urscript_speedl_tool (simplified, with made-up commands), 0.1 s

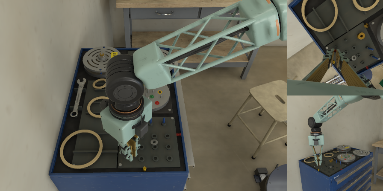R -42 719 394, 0 100 0, 64 0 77, 8. Camera 763, 0 74 67, 100 0 0

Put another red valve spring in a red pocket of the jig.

speedl(in_tool([0.119, 0.137, -0.069, 0.00, 0.00, 0.00]), a=5)
rq_move(255)
